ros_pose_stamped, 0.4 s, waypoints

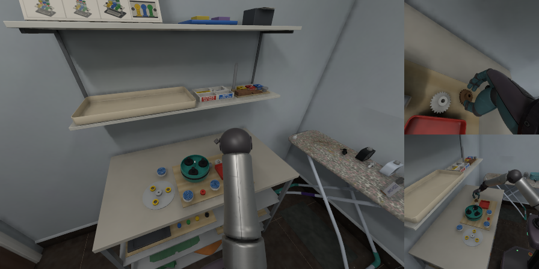R 682 -288 66, 0 0 -100, 97 -22 0, 30, tips 15 24 124, 24 69 125, 7 70 125, -10 40 66, -22 39 59. Base. Camera 26 121 741, 77 -29 -57, -35 -94 0
pose: {position: {x: 0.6816, y: -0.2880, z: 0.0656}, orientation: {x: -0.782, y: -0.623, z: -0.001, w: 0.002}}
gripper: {position: 0.0302}
thumb: {thumb_x: 0.0149, thumb_y: 0.0242, thumb_z: 0.1240}
index: {index_x: 0.0236, index_y: 0.0691, index_z: 0.1251}
middle: {middle_x: 0.0066, middle_y: 0.0697, middle_z: 0.1252}
ring: {ring_x: -0.0099, ring_y: 0.0404, ring_z: 0.0662}
little: {little_x: -0.0217, little_y: 0.0394, little_z: 0.0592}
base: {forward: 0.0000, left: 0.0000, turn_left: 0.000}

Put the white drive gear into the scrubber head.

pose: {position: {x: 0.6614, y: -0.2426, z: 0.0668}, orientation: {x: -0.946, y: -0.324, z: 0.001, w: 0.003}}
gripper: {position: 0.0303}
thumb: {thumb_x: 0.0146, thumb_y: 0.0238, thumb_z: 0.1241}
index: {index_x: 0.0236, index_y: 0.0692, index_z: 0.1251}
middle: {middle_x: 0.0066, middle_y: 0.0698, middle_z: 0.1251}
ring: {ring_x: -0.0099, ring_y: 0.0397, ring_z: 0.0663}
little: {little_x: -0.0215, little_y: 0.0394, little_z: 0.0593}
